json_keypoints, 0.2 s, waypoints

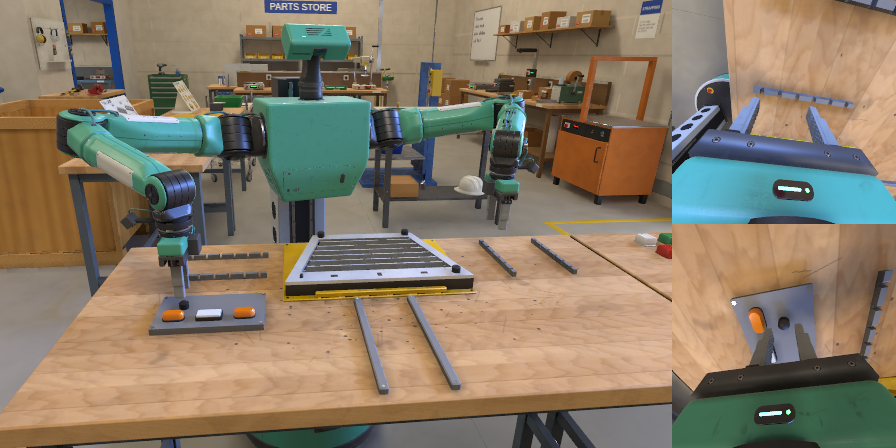R 545 -440 56, 0 0 -100, -97 25 0, 32. L 490 388 88, 0 0 -100, 97 -26 0, 70. Base. Camera 1454 -451 509, -88 34 -34, 35 94 1
{"right": {"points": [544.5, -440.4, 176.0, 569.8, -447.0, 56.1, 519.7, -433.8, 56.0]}, "left": {"points": [489.9, 388.7, 208.5, 533.4, 376.8, 88.6, 447.0, 400.1, 88.3]}, "base": [0.0, 0.0, 0.000]}

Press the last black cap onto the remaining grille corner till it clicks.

{"right": {"points": [545.1, -439.8, 154.5, 570.2, -446.6, 34.6, 520.2, -433.4, 34.5]}, "left": {"points": [490.0, 388.9, 208.4, 533.5, 376.8, 88.5, 447.1, 400.1, 88.2]}, "base": [0.1, 0.0, 0.000]}
